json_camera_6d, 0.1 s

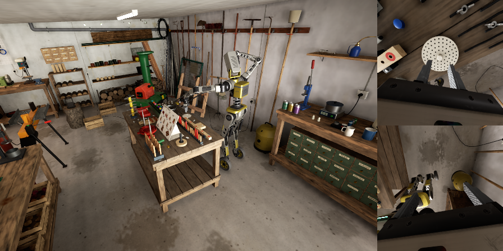R 650 -774 2501, 5 87 48, 72 -36 59, 110. L -31 -206 2518, 5 87 48, 24 -48 84, 40. Base. Camera 1878, -5 -87 -48
{"right": {"position": [0.650, -0.774, 2.501], "rotation": [-0.691, -0.319, 0.649, 0.721, -0.365, 0.589], "gripper": 0.110}, "left": {"position": [-0.031, -0.206, 2.518], "rotation": [-0.969, -0.074, 0.234, 0.241, -0.480, 0.843], "gripper": 0.040}, "base": [0.000, 0.000, 0.000]}

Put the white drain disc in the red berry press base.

{"right": {"position": [0.650, -0.774, 2.501], "rotation": [-0.691, -0.319, 0.648, 0.721, -0.365, 0.589], "gripper": 0.110}, "left": {"position": [-0.029, -0.175, 2.536], "rotation": [-0.969, -0.076, 0.233, 0.241, -0.481, 0.843], "gripper": 0.040}, "base": [0.000, 0.000, 0.000]}
